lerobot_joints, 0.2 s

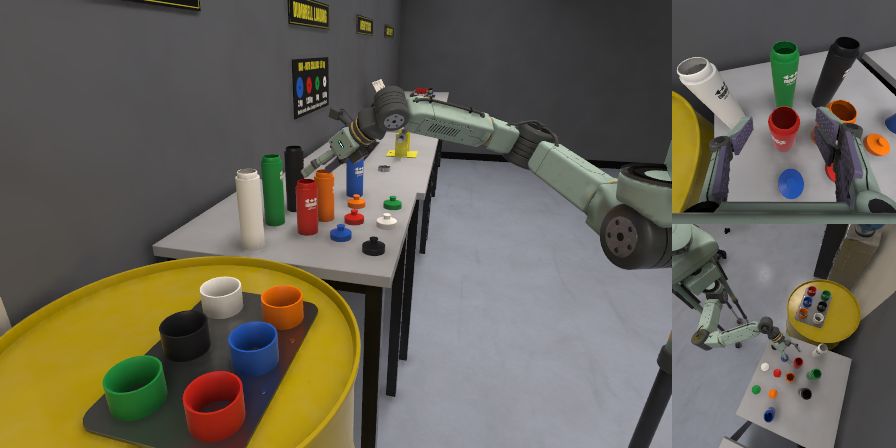R joints 53 100 -73 100 63 -72 -127, 904 -21 182, 78 -2 -62, -3 -100 0, 78. Torso joints 619. Base. Camera 342 811 452, 48 -79 -39, -85 -52 0
{"j1.pos": 53.1, "j2.pos": 100.3, "j3.pos": -73.3, "j4.pos": 100.3, "j5.pos": 63.1, "j6.pos": -71.7, "j7.pos": -126.5, "grip.pos": 65, "t1.pos": 618.5, "forward.pos": 0.0, "left.pos": 0.0, "turn_left.pos": 0.0}

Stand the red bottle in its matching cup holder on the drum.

{"j1.pos": 52.6, "j2.pos": 99.7, "j3.pos": -74.1, "j4.pos": 99.7, "j5.pos": 62.3, "j6.pos": -71.1, "j7.pos": -126.5, "grip.pos": 65, "t1.pos": 618.4, "forward.pos": 0.2, "left.pos": -0.1, "turn_left.pos": 0.0}
